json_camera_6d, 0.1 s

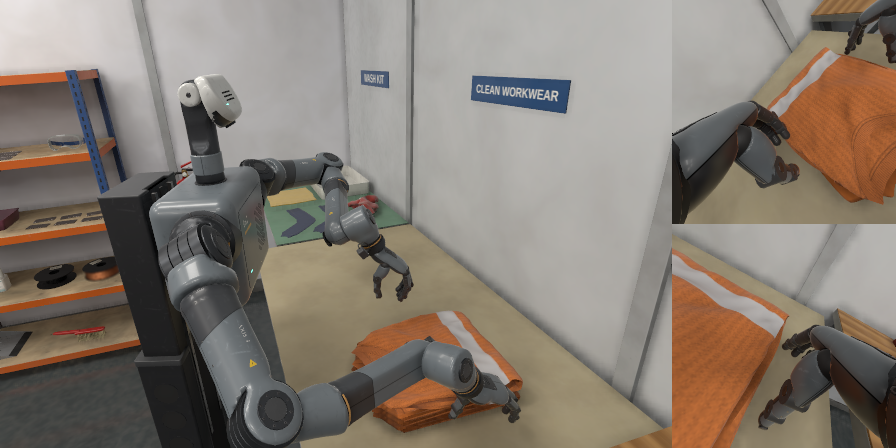R 309 400 890, 1 84 55, 98 -12 16, 96, tips 17 -11 123, 29 105 124, 6 105 125, -18 105 121. L 145 188 1104, -9 92 38, -99 -7 -8, 40, tips 17 -18 123, 26 -75 124, 6 -75 124, -15 -75 121. Base. Camera 791, -6 -92 -38
{"right": {"position": [0.309, 0.400, 0.890], "rotation": [-0.194, -0.533, 0.823, 0.981, -0.115, 0.157], "gripper": 0.096, "thumb": [0.017, -0.011, 0.123], "index": [0.029, 0.105, 0.124], "middle": [0.006, 0.105, 0.125], "ring": [-0.018, 0.105, 0.121]}, "left": {"position": [0.145, 0.188, 1.104], "rotation": [0.045, 0.386, -0.922, -0.994, -0.070, -0.078], "gripper": 0.040, "thumb": [0.017, -0.018, 0.123], "index": [0.026, -0.075, 0.124], "middle": [0.006, -0.075, 0.124], "ring": [-0.015, -0.075, 0.121]}, "base": [0.000, 0.000, 0.000]}

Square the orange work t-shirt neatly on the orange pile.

{"right": {"position": [0.309, 0.409, 0.895], "rotation": [-0.189, -0.541, 0.820, 0.982, -0.122, 0.146], "gripper": 0.096, "thumb": [0.017, -0.011, 0.123], "index": [0.029, 0.105, 0.124], "middle": [0.006, 0.104, 0.125], "ring": [-0.018, 0.105, 0.121]}, "left": {"position": [0.145, 0.188, 1.103], "rotation": [0.045, 0.386, -0.922, -0.994, -0.070, -0.078], "gripper": 0.040, "thumb": [0.017, -0.018, 0.123], "index": [0.026, -0.075, 0.124], "middle": [0.006, -0.075, 0.124], "ring": [-0.015, -0.075, 0.121]}, "base": [0.000, 0.000, 0.000]}
